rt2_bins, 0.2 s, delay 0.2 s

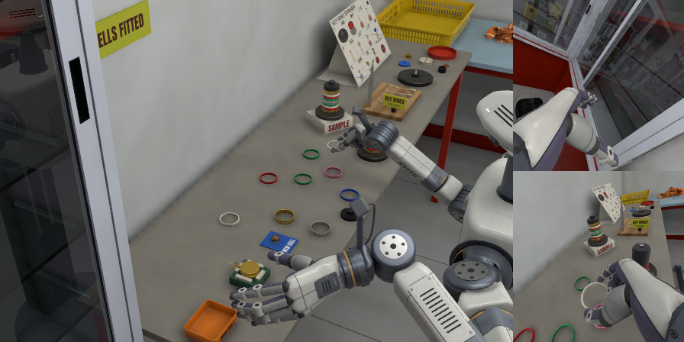R 621 -484 114, 74 9 -67, 13 -99 1, 36, tips 16 12 125, 15 83 126, 6 44 69, -10 41 61, -22 40 55. L 378 483 432, 95 -1 -31, -1 -100 0, 96, tips 15 12 123, 21 -106 124, 4 -106 125, -13 -107 122, -28 -104 102. Base. Camera 7 1139 1127, 41 -73 -54, -87 -49 -1

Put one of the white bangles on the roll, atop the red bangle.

0 114 93 136 129 128 118 198 130 127 128 128 128 128 128 128 128 128 128 128 128 128 128 128 128 128 128 128 128 0 128 128 128 128 128 128 128 128 128 128 128 128 128 128 128 128 128 128
